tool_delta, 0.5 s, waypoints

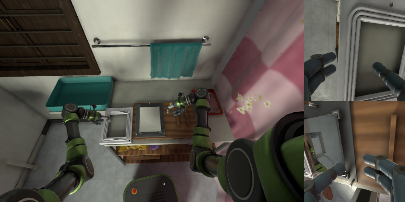R 136 762 450, -39 92 -1, 92 39 3, 30, tips 0 -24 145, 12 23 146, -12 23 146. L -332 821 409, 27 95 14, 96 -28 2, 61, tips 0 40 146, 12 -39 146, -12 -38 147. Base. Head -11 54. Camera 1662, 0 81 58, 100 0 0

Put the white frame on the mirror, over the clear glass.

R500501499500500500501t500501500i500500500m500500500 L500495509501500500501t500499500i500501500m500501500 B500500500
